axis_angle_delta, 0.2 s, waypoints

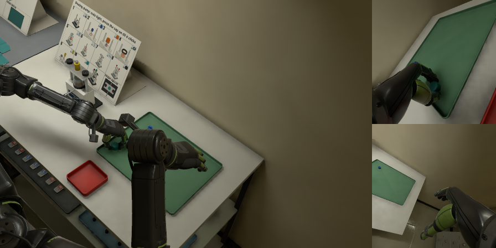R 419 -325 1227, 0 0 -100, 100 0 0, 96, tips 15 -12 123, 21 106 124, 4 106 125, -13 107 122, -28 104 102. L 522 106 819, 0 0 -100, -93 38 0, 23, tips 15 -26 124, 24 -63 125, 7 -64 125, -10 -43 56, -22 -42 51. Base. Camera 9 -709 2017, 50 46 -74, 75 -65 11

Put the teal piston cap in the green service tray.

right position: -0.1 0.0 0.0; rotation: -0.43 -0.90 0.06 0.2
left position: 0.0 0.1 0.7; rotation: 0.45 -0.12 0.89 0.3; gripper: 4.1; thumb: 0.0 0.8 0.0; index: 0.0 -1.0 0.0; middle: 0.0 -0.9 0.0; ring: 0.0 0.2 0.5; little: 0.0 0.2 0.5
base: 0.0 0.0 0.0
